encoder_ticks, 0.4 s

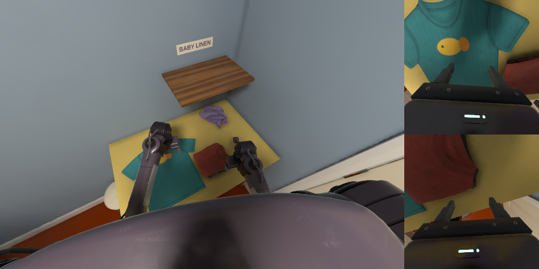R joints -22 1 -1 115 5 -93 -6, 337 -229 72, 0 0 -100, 4 -100 0, 82. L joints 7 -3 -15 92 -9 -100 27, 469 95 104, -1 0 -100, 5 -100 0, 82. Torso joints 867. Base. Camera 123 -13 766, 54 -10 -83, -18 -98 0
1795,2056,2038,3360,2102,988,1981,82,2129,2009,1872,3094,1950,910,2355,82,867,0,0,2048

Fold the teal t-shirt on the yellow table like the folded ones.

1783,2135,1867,3377,2122,996,2107,56,2227,1995,1890,2952,1975,955,2368,56,867,0,0,2048
